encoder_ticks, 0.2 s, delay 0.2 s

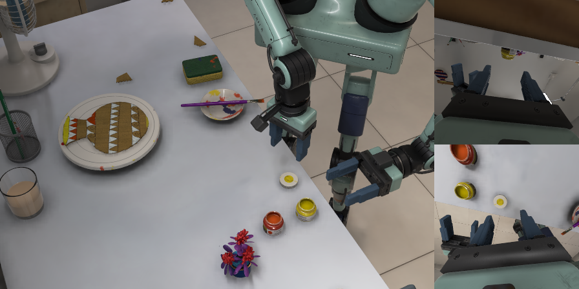R joints -12 49 16 89 -42 54 -109, 425 10 846, 0 0 -100, -35 -94 0, 58. L joints 23 62 -7 105 -72 -81 -4, 459 139 800, 71 -71 0, 71 71 0, 66. Torso joints 328. Camera 1338 224 1910, -61 -26 -75, -35 94 -3
1910,2610,2234,3062,1574,2666,809,58,2308,2758,1973,3247,1231,1127,2001,66,328

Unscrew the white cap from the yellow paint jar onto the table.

1913,2529,2243,3165,1582,2652,834,58,2308,2757,1973,3247,1232,1128,2001,66,328
